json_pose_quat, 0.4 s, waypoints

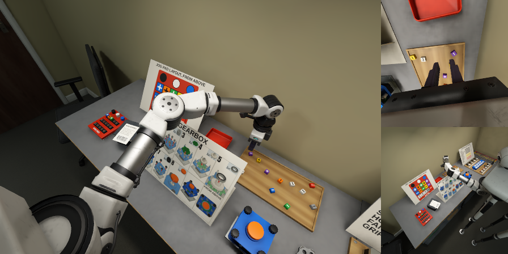R 869 -125 112, -1 -1 -100, 99 14 -1, 25. Base. Camera 336 -193 727, 53 42 -74, 64 -77 2
{"arm": {"position": [0.869, -0.125, 0.112], "rotation": [0.002, -0.655, -0.756, 0.007], "gripper": 0.025}, "base": [0.000, 0.000, 0.000]}

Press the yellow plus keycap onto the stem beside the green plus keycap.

{"arm": {"position": [0.891, -0.177, 0.088], "rotation": [-0.002, -0.651, -0.759, 0.007]}}
